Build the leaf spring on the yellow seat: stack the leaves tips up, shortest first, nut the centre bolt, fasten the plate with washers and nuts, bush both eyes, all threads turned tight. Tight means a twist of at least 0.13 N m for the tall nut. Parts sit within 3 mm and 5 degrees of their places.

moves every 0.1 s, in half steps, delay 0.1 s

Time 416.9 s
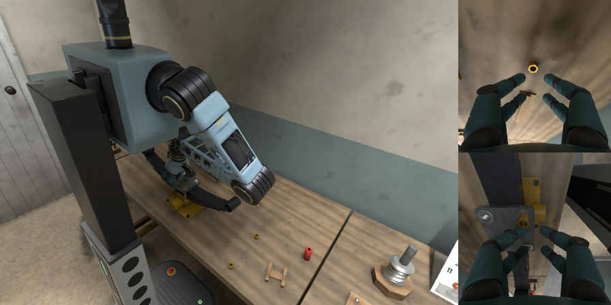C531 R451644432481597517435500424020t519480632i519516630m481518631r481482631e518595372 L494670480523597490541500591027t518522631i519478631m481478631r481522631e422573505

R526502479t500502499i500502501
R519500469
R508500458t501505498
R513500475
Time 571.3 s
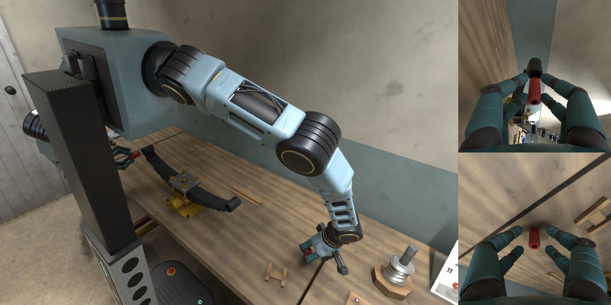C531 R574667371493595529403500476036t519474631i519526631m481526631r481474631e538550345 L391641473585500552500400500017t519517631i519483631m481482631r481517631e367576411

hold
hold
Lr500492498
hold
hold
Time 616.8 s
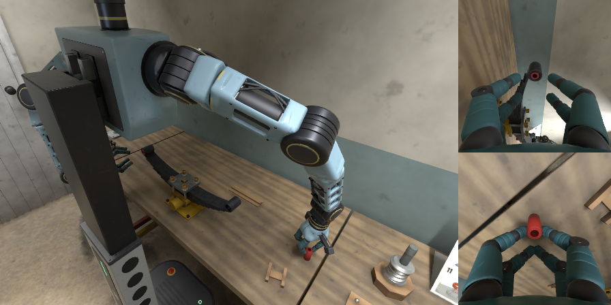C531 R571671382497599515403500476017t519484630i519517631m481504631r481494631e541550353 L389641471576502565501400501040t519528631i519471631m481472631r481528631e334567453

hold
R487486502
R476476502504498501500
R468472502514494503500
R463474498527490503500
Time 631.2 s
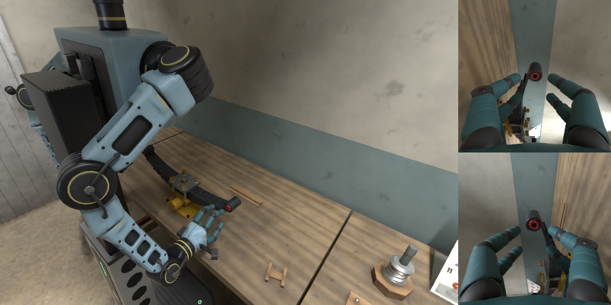C531 R493640383555504583498600497041t519471631i519529631m481529631r481472631e437567338 L389641471576501565501400501040t519528631i519471631m481472631r481528631e334567453

Ri500499500m500499500r500501500
hold
hold
hold
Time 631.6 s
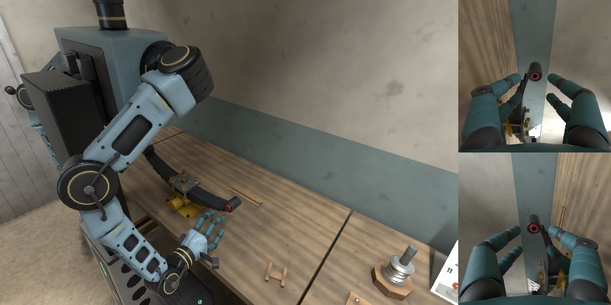C531 R494640378555503583498600497041t519471631i519529631m481529631r481472631e438567338 L389641471576501565501400501040t519528631i519472631m481472631r481528631e334567453

hold
R502502501
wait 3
R499500508t500505500i500495500m500495500r500505500
R499500516
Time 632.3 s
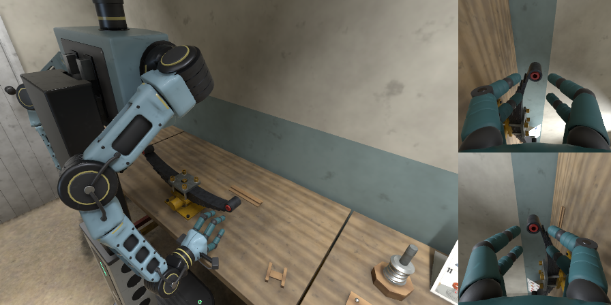C531 R494641378555504583498600497041t519471631i519528631m481528631r481472631e438567338 L389641471576501565501400501040t519528631i519471631m481472631r481528631e334567453

R496500524i500495500m500495500r500505500
R495500526t500505500i500495500m500495500r500505500
R495500526t500504500i500495500m500495500r500505500
R498500525t500504500i500495500m500495500r500505500
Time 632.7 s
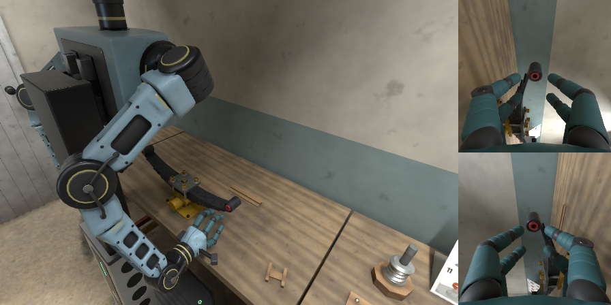C531 R493641381555504583498600497030t519477631i519523631m481523631r481477631e437567339 L389641471576501565501400501040t519528631i519471631m481472631r481528631e334567453

R498500525t500504500i500495500m500495500r500505500
R500500523t500504500i500495500m500495500r500505500
R500500523t500504500i500495500m500495500r500505500
R501500522t500504500i500495500m500495500r500505500
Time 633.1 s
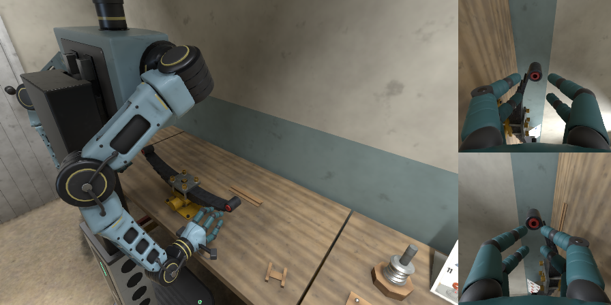C531 R493641385555504583498600497018t519483631i519517631m481516631r481484631e435567341 L389641471576501565501400501040t519528631i519472631m481472631r481528631e334567453

R501500522t500504500i500495500m500495500r500505500
R504500520t500504500i500495500m500495500r500505500
R507500517t500504500i500495500m500495500r500505500
R507500515t500504500i500495500m500495500r500505500
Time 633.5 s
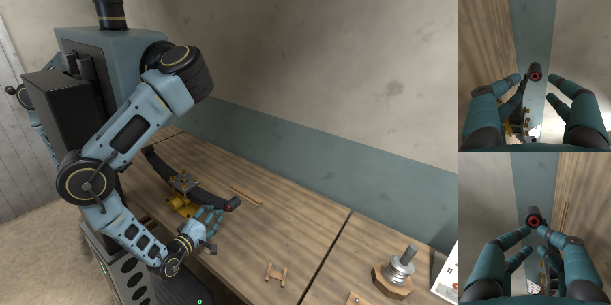C531 R492640388555504583498600497009t519487631i519512631m481512631r481489631e435567342 L389641471576501565501400501040t519528631i519471631m481472631r481528631e334567453

R510500514t500504500i500495500m500495500r500505500
R511500512t500504500i500495500m500495500r500505500
R513500513t500504500
R513500513t500505500
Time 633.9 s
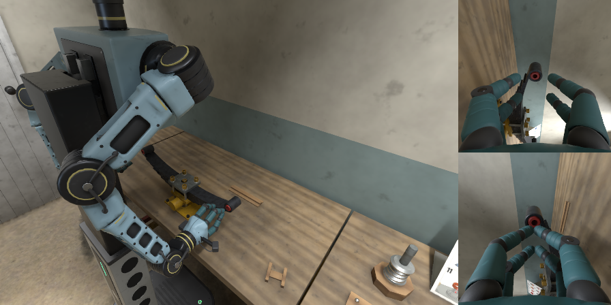C531 R493640390555504583498600497000t519491631i519506631m481507631r481493631e435568343 L389641471576501565501400501040t519528631i519472631m481472631r481528631e334567453

R511502512t500504499i500493497m500492497r500508497
R511502510t500505498i500491496m500490496r500510496
R511502510t500503498i500492497m500492497r500508497
R511500510i500493497r500507497
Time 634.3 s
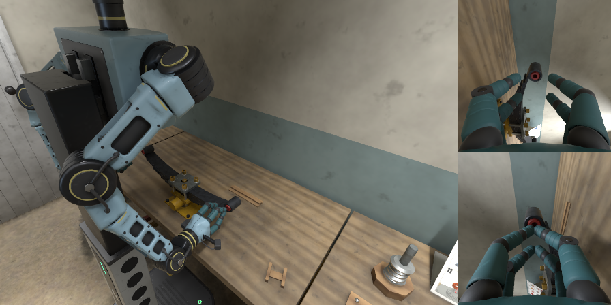C531 R495641392555503583498600497000t519493631i519506632m481506632r481494632e435569343 L389641471576501565501400501040t519528631i519471631m481472631r481528631e334567453

R509500510
R509500510m500493497
R508500507r500506497
Ri500494498m500494497
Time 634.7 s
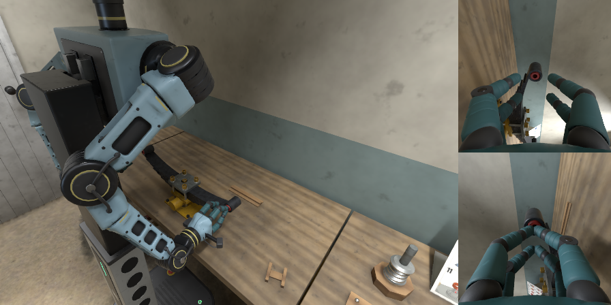C531 R496641394555503583498600497000t519493631i519505631m481506632r481494632e435569343 L389641471576501565501400501040t519528631i519471631m481472631r481528631e334567453

hold
Rt500503499i500495498r500506497
R499500497t500497500i500502499m500501499r500499499
R494500492t500486501i500515500m500514500r500486500
R487502476t500479500i500523500m500522500r500478500
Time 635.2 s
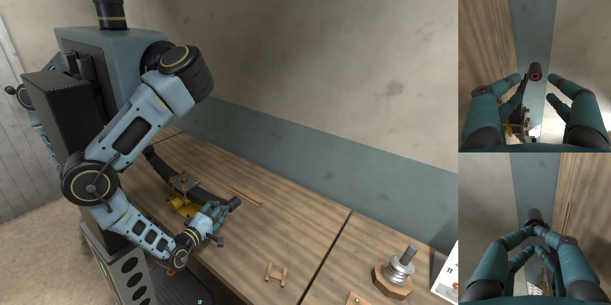C531 R497640394555503583498600497000t519493631i519505632m481506632r481494632e435569343 L389641471576501565501400501040t519528631i519471631m481472631r481528631e334567453

R481502462i500521500m500521500r500479500
R482500443
R488500432m500506499r500494499
R498500432
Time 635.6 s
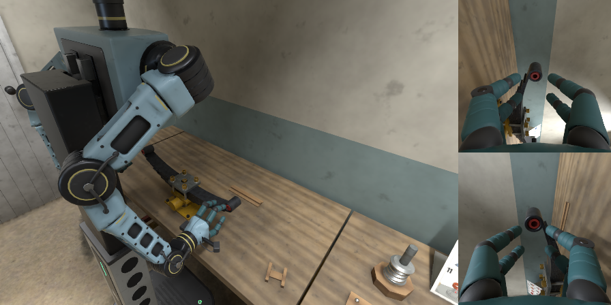C531 R494641390555504583498600497036t519473631i519525632m481525632r481475632e435568342 L389641471576501565501400501040t519528631i519471631m481472631r481528631e334567453

R506502441
R509500461m500499500
R507500479t500501500i500499500r500501500
hold
